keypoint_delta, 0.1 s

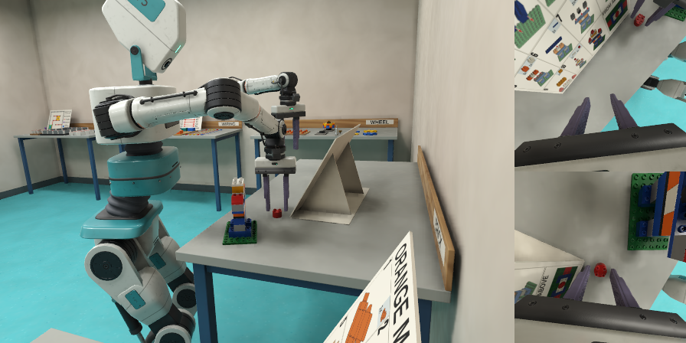R 48 377 1110, 0 100 0, -99 0 16, 48. L 117 223 1385, 0 100 0, -91 0 -41, 48. Base. Camera 411, -1 22 97, 100 5 0

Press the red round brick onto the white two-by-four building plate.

R500501500461500507540500494 B500500500
